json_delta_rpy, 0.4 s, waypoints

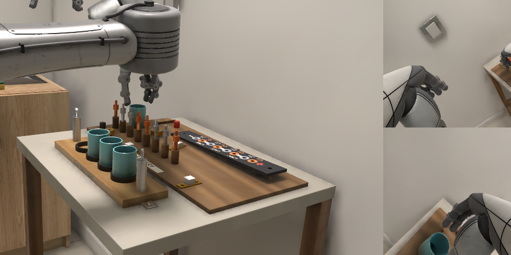R 665 104 87, 0 -1 -100, 99 17 0, 55, tips 13 15 134, 25 87 136, 7 87 135, -11 43 71. L 539 342 305, 0 0 -100, -100 0 0, 104, tips 9 10 133, 25 -112 135, 6 -113 135, -11 -113 131. Base. Camera 111 -868 343, 58 76 -28, 81 -59 7

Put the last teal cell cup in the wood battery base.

{"right": {"position": {"x": 1.9, "y": 0.5, "z": -27.6}, "rotation": {"roll": 0.0, "pitch": -0.2, "yaw": -0.7}, "thumb": {"thumb_x": 0.2, "thumb_y": 0.4, "thumb_z": 0.0}, "index": {"index_x": 0.9, "index_y": -0.6, "index_z": 0.0}, "ring": {"ring_x": -0.5, "ring_y": 0.5, "ring_z": -0.6}}, "left": {"position": {"x": 0.2, "y": 0.5, "z": -0.2}}, "base": {"forward": 0.1, "left": 0.7, "turn_left": 0.0}}
